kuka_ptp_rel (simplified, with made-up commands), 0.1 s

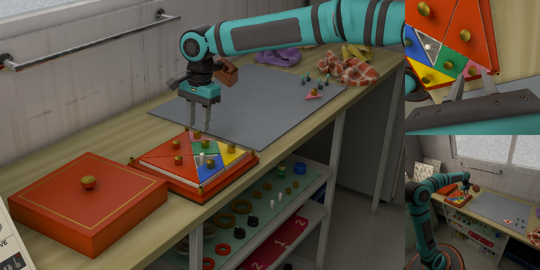R joints -5 6 101 2 72 100, 709 66 884, 1 3 -100, 100 -9 0, 38. Base. Camera -25 1103 1507, 51 -73 -46, -82 -57 1

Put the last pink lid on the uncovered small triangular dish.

PTP_REL {A1 1.54, A2 -0.49, A3 0.47, A4 0.00, A5 0.06, A6 -1.28}
